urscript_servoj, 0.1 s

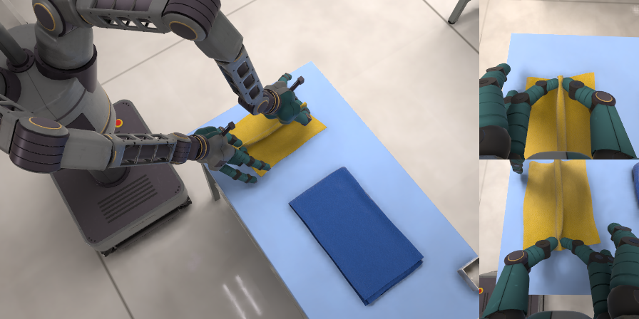R joints -24 81 17 94 -2 -3 27, 484 485 838, -1 62 -79, 100 0 -1, 3, tips 0 -17 231, 37 124 232, 0 14 233, -37 124 232. L joints 21 53 -29 107 67 -27 78, 473 767 837, -2 61 -79, 100 3 0, 1, tips 0 20 230, 37 -124 232, 0 -10 230, -37 -124 232. Torso joints 212. Camera 1093 177 2396, -34 17 -93, 54 84 -5
servoj([-0.4210, 1.4158, 0.2889, 1.6392, -0.0274, -0.0452, 0.4734]) # right
rq_move(252) # right
set_thumb([0.000, -0.017, 0.231]) # right
set_index([0.037, 0.124, 0.232]) # right
set_middle([0.000, 0.014, 0.233]) # right
set_ring([-0.037, 0.124, 0.232]) # right
servoj([0.3625, 0.9295, -0.5024, 1.8658, 1.1612, -0.4632, 1.3694]) # left
rq_move(253) # left
set_thumb([0.000, 0.020, 0.230]) # left
set_index([0.037, -0.124, 0.232]) # left
set_middle([0.000, -0.010, 0.230]) # left
set_ring([-0.037, -0.124, 0.232]) # left
set_torso([0.212])

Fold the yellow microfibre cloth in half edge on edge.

servoj([-0.4097, 1.4408, 0.2910, 1.6273, -0.0352, -0.0572, 0.4640]) # right
rq_move(255) # right
set_thumb([0.000, -0.007, 0.227]) # right
set_index([0.037, 0.123, 0.232]) # right
set_middle([0.000, -0.001, 0.227]) # right
set_ring([-0.037, 0.123, 0.233]) # right
servoj([0.3862, 0.9642, -0.4861, 1.8443, 1.1254, -0.4743, 1.4088]) # left
rq_move(255) # left
set_thumb([0.000, -0.003, 0.220]) # left
set_index([0.037, -0.123, 0.232]) # left
set_middle([0.000, 0.019, 0.215]) # left
